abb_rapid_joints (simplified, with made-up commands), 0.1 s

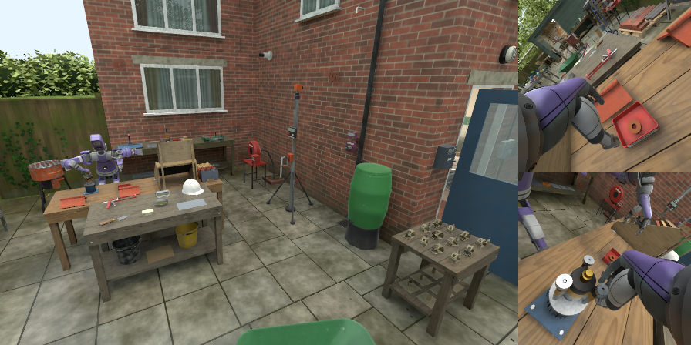R joints 127 39 -84 72 126 -86 -69, 556 -137 976, 0 1 -100, -24 97 1, 22, tips 15 27 124, 24 65 125, 6 63 126, -10 40 66. L joints 140 66 -90 127 69 -84 60, 495 231 1004, 3 9 -100, -100 -1 -3, 49, tips 15 -3 124, 15 -90 125, 6 -44 74, -10 -40 66. Torso joints 336. Base. Camera 4045 544 2097, -85 40 -34, 42 91 1
T_ROB_R: MoveAbsJ [126.9,39.0,-83.6,71.6,125.6,-86.4,-69.3], v10, fine, tool0;
T_ROB_R: g_MoveTo 21.7;
T_ROB_R: Set_thumb [14.9,27.5,124.2];
T_ROB_R: Set_index [24.2,65.2,125.3];
T_ROB_R: Set_middle [5.8,63.3,125.7];
T_ROB_R: Set_ring [-10.0,40.3,65.5];
T_ROB_L: MoveAbsJ [139.9,66.0,-89.5,127.3,69.2,-84.1,60.3], v10, fine, tool0;
T_ROB_L: g_MoveTo 49.5;
T_ROB_L: Set_thumb [15.3,-2.5,124.4];
T_ROB_L: Set_index [15.5,-90.4,125.2];
T_ROB_L: Set_middle [6.5,-43.5,74.3];
T_ROB_L: Set_ring [-10.3,-40.3,66.1];
Set_torso [335.6];
Set_base [0.0,0.0,0.0];

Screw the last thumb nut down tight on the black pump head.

T_ROB_R: MoveAbsJ [127.0,39.2,-83.8,72.1,125.4,-86.2,-68.8], v20, fine, tool0;
T_ROB_R: g_MoveTo 4.0;
T_ROB_R: Set_thumb [15.9,39.3,121.2];
T_ROB_R: Set_index [23.3,59.7,124.4];
T_ROB_R: Set_middle [5.8,59.0,123.7];
T_ROB_R: Set_ring [-10.0,40.3,62.5];
T_ROB_L: Set_thumb [15.2,-2.6,124.4];
T_ROB_L: Set_index [15.5,-90.6,125.2];
T_ROB_L: Set_middle [6.4,-43.6,74.3];
T_ROB_L: Set_ring [-10.3,-40.2,66.2];
Set_base [0.0,0.1,0.0];
